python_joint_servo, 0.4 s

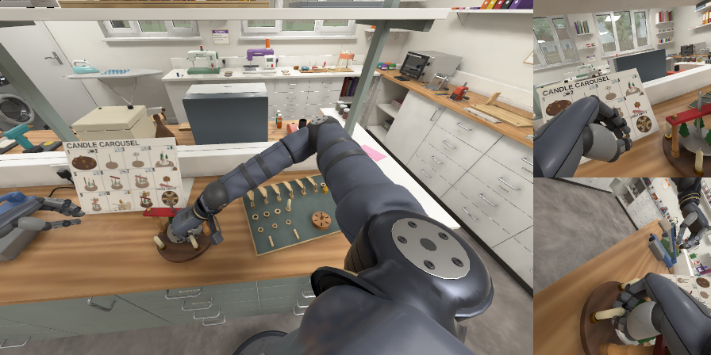R joints 88 42 -113 113 51 -32 23, 496 -70 100, 20 -3 -98, 41 91 5, 4, tips 16 36 124, 24 59 126, 7 50 126, -10 43 57, -21 41 52. L joints 65 33 -54 52 123 -61 -42, 685 152 212, -9 -62 -78, -69 60 -40, 5, tips 15 -37 125, 21 -57 126, 4 -57 126, -12 -57 122, -28 -60 109. Torso joints 780. Base. Head -41 43. Camera 112 -55 637, 55 -48 -68, -66 -75 0
right.servo_j([1.536, 0.741, -1.965, 1.979, 0.898, -0.564, 0.394])
right.gripper.move(0.004)
right.move_thumb(0.016, 0.036, 0.124)
right.move_index(0.024, 0.059, 0.126)
right.move_middle(0.007, 0.050, 0.126)
right.move_ring(-0.010, 0.043, 0.057)
right.move_little(-0.021, 0.041, 0.052)
left.servo_j([1.128, 0.568, -0.937, 0.901, 2.140, -1.064, -0.729])
left.gripper.move(0.005)
left.move_thumb(0.015, -0.037, 0.125)
left.move_index(0.021, -0.057, 0.126)
left.move_middle(0.004, -0.057, 0.126)
left.move_ring(-0.012, -0.057, 0.122)
left.move_little(-0.028, -0.060, 0.109)
torso.move(0.780)
base.move(0.000, 0.000, 0.000)
head.move(-0.723, 0.750)

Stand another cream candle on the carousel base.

right.servo_j([1.527, 0.739, -1.963, 1.972, 0.892, -0.561, 0.393])
right.gripper.move(0.000)
right.move_thumb(0.017, 0.044, 0.122)
right.move_index(0.023, 0.053, 0.123)
right.move_ring(-0.010, 0.043, 0.056)
left.servo_j([1.129, 0.566, -0.937, 0.896, 2.140, -1.066, -0.731])
left.move_thumb(0.015, -0.036, 0.125)
left.move_little(-0.028, -0.059, 0.109)
head.move(-0.721, 0.751)
